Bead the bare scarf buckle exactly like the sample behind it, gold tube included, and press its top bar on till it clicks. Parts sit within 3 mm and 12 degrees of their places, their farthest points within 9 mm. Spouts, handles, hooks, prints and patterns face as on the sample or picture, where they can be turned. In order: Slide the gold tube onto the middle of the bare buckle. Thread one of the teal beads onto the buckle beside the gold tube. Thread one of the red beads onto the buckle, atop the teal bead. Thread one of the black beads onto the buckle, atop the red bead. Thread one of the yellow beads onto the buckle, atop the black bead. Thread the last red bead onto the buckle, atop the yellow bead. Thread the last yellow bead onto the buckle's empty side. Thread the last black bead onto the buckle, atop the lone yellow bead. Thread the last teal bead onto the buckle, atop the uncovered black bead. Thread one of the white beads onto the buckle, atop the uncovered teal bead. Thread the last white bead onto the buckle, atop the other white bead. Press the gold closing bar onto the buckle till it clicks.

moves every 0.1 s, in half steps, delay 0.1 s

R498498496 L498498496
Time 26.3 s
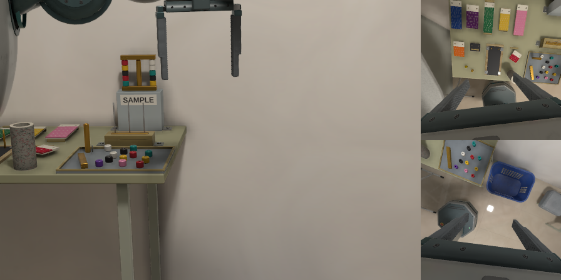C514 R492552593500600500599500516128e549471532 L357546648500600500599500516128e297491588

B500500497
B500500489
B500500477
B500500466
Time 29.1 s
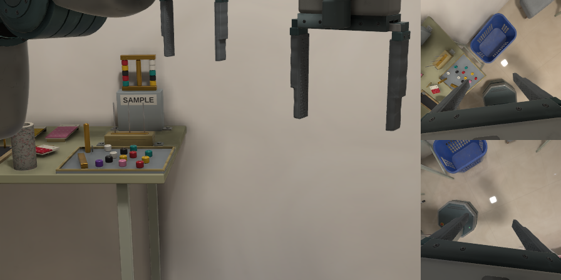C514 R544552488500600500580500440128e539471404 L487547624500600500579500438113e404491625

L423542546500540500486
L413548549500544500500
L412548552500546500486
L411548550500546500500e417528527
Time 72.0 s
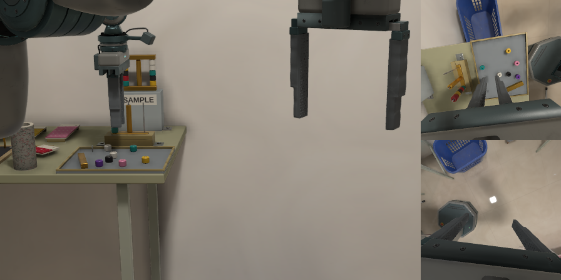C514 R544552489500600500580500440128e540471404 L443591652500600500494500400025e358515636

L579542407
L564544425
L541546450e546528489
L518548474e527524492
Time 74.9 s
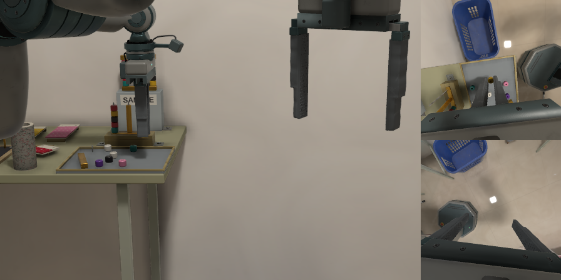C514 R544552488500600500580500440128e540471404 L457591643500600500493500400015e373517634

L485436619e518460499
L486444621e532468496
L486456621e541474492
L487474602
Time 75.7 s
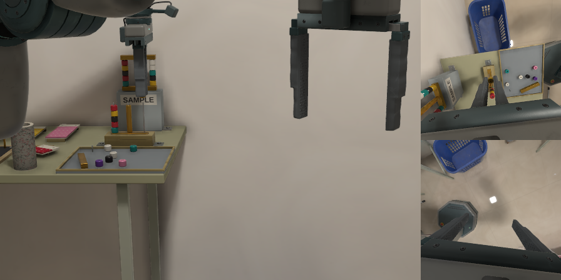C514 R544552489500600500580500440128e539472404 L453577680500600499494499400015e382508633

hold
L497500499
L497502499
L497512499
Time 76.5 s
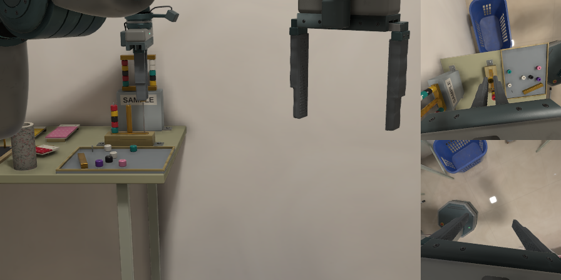C514 R544552489500600500580500440128e539472404 L454580681500600500493500400015e383510633

L497592499
L495584498
L497562499
L497532499
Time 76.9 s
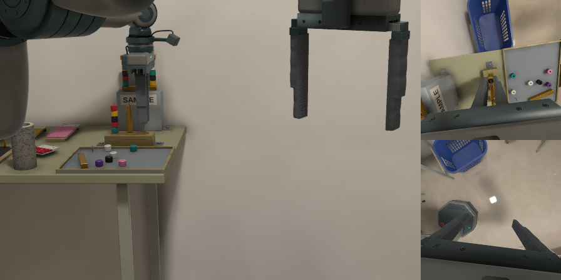C514 R544552489500600500580500440128e539472404 L453595681499600499494499400015e384519632

hold
hold
hold
hold
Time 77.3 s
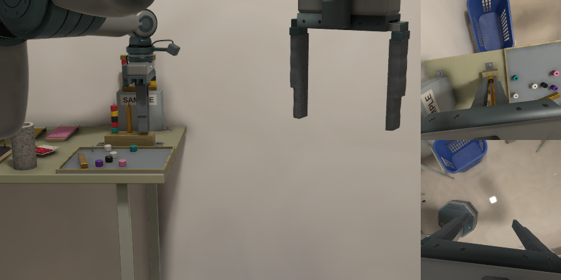C514 R544552488500600500580500440128e539472404 L454599681500600500494500400015e385521631

hold
L497500499500500500510
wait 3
L499496498
L514490497
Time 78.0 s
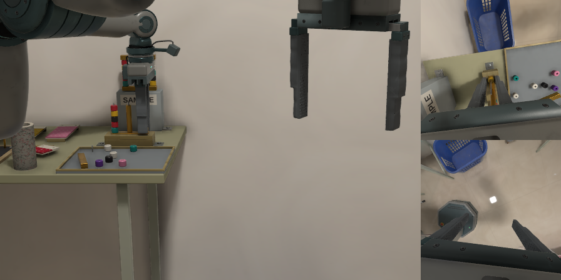C514 R544552489500600500580500440128e539472404 L454600681500600500494500400025e385521631

L528484494e542486489
L539480479500496500500
L535480463500494500500
L521486450500492500500
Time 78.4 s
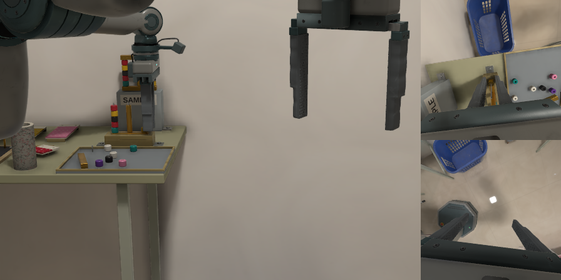C514 R544552489500600500580500440128e539472404 L458598680500600500494500400025e389519630

L499492448500488500500
L479498441499480498500
L467502429499472498500
L455502424499464498500
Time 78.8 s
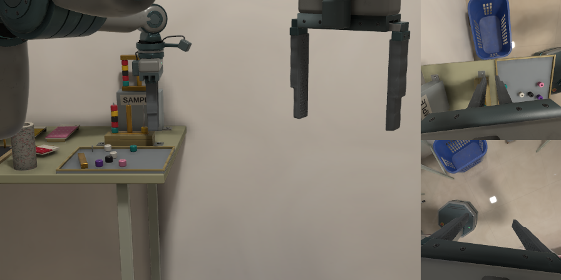C514 R544552489500600500580500440128e539472404 L460596670500600500502500400025e384519632

L447502426500460500500e423502514
L443502428498458501500
L440504428498458501500
L440504428497460499500
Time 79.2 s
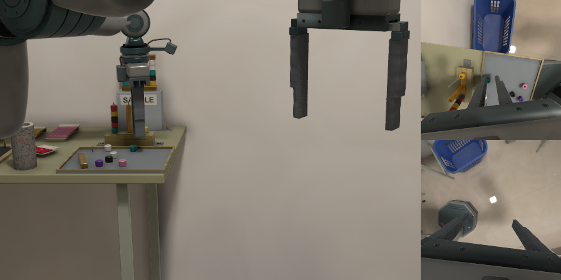C514 R544552488500600500580500440128e539472404 L452597657500600501525501403025e370519635

L441504429497460499500
L444506430497458499500
L447510435498460501500
L461524453498472501500e467514497
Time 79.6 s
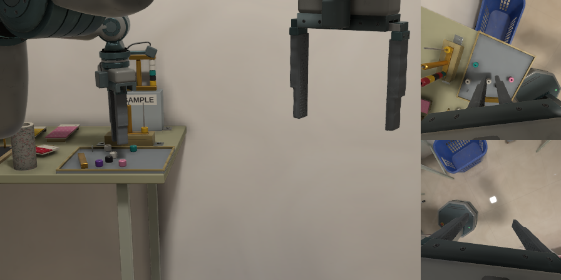C514 R544552489500600500580500440128e540472404 L442598645500600501549500413025e357521635

L477538474e485516497
L492542489
L496534497
L499520498
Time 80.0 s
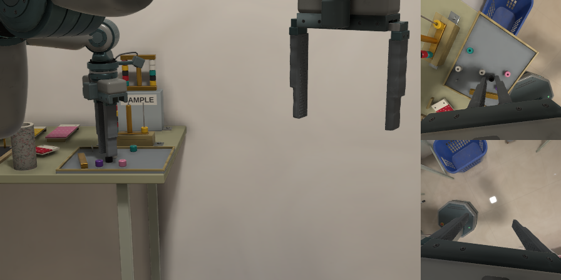C514 R544552488500600500580500440128e540471404 L437604638500600500559500419025e353524635

hold
hold
L497498499
hold
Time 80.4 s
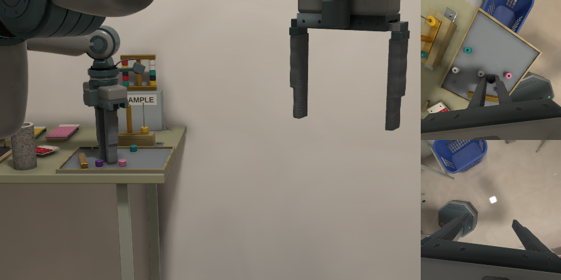C514 R544552488500600500580500440128e540471404 L437606638500600500559500419025e353525634

L497498499500500500486
hold
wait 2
L498496501502500499495
L498480501502500499504
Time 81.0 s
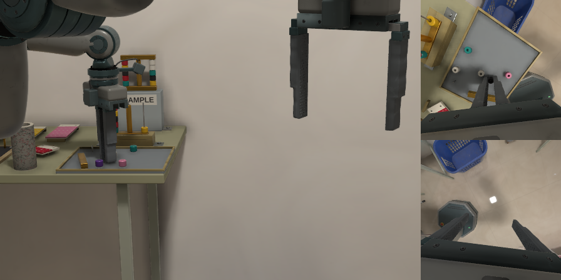C514 R544552489500600500580500440128e540471404 L437606638500600500559500419016e353525634

L498462501
L503438510500504500500
L508424523498510501500
L514426543498522501500
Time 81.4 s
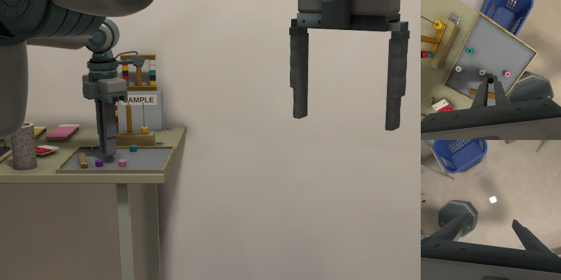C514 R544552489500600500580500440128e540471404 L437601639500600501558500419015e353523635

L520438555500532500500
L524448566500538500500
L527452572500540500500e542468502
L526454574500542500500
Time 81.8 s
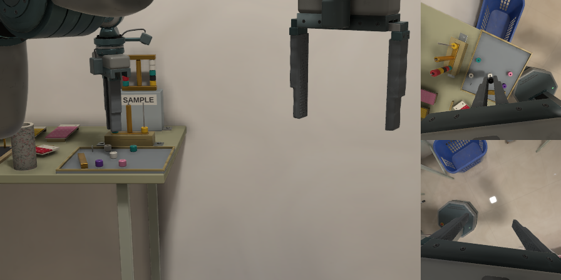C514 R544552489500600500580500440128e540471404 L441589648500600500544500410015e357517636

L528456573502542499500
L529456575502542499500
L529458575502540499500
L530466581502538499500
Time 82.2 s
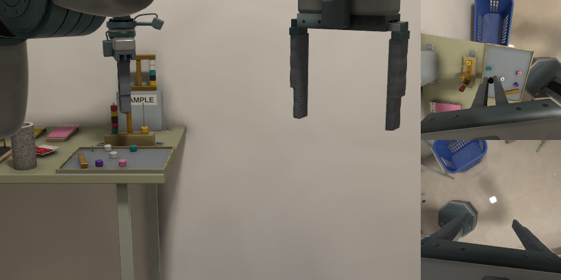C514 R544552489500600500580500440128e540471404 L446581661500600499519499402015e365512636

L529476584502534499500
L526486574502526499500
L520494558504518498500
L512500535
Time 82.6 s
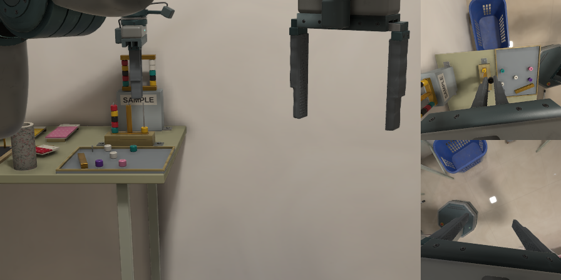C514 R544552489500600500580500440128e539471404 L452577676500600498498498400015e378509634

hold
hold
hold
hold
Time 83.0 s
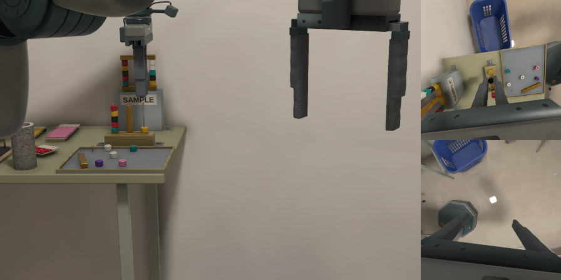C514 R544552489500600500580500440128e539472404 L453577680500600500494500400015e382509633

hold
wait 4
L499510498
L499522498
L497534499
